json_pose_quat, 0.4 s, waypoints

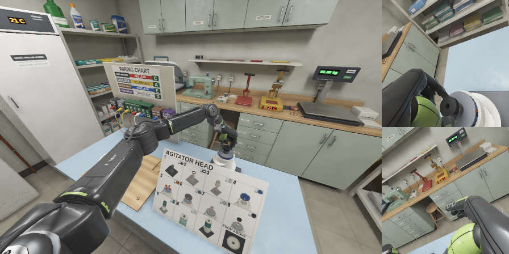R 442 -366 470, 40 83 -38, 90 -44 -4, 96, tips 15 -12 123, 21 106 124, 4 106 125, -13 107 122, -28 104 102. L 632 71 220, 0 -1 -100, -46 89 -1, 17, tips 15 -25 124, 16 -68 126, 7 -45 63, -10 -42 56, -22 -42 51. Base. Camera 106 34 649, 77 35 -53, 41 -91 0
{"right": {"position": [0.442, -0.366, 0.470], "rotation": [0.307, -0.713, -0.429, -0.463], "gripper": 0.096, "thumb": [0.015, -0.012, 0.123], "index": [0.021, 0.106, 0.124], "middle": [0.004, 0.106, 0.125], "ring": [-0.013, 0.107, 0.122], "little": [-0.028, 0.104, 0.102]}, "left": {"position": [0.632, 0.071, 0.220], "rotation": [0.001, 0.238, -0.971, 0.004], "gripper": 0.017, "thumb": [0.015, -0.025, 0.124], "index": [0.016, -0.068, 0.126], "middle": [0.007, -0.045, 0.063], "ring": [-0.010, -0.042, 0.056], "little": [-0.022, -0.042, 0.051]}, "base": [0.000, 0.000, 0.000]}

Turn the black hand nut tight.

{"right": {"rotation": [0.307, -0.712, -0.429, -0.463]}, "left": {"position": [0.632, 0.072, 0.221], "rotation": [0.001, 0.239, -0.971, 0.003], "gripper": 0.024, "thumb": [0.015, -0.019, 0.123], "index": [0.016, -0.074, 0.125], "middle": [0.007, -0.044, 0.063], "ring": [-0.010, -0.042, 0.057], "little": [-0.021, -0.042, 0.051]}}
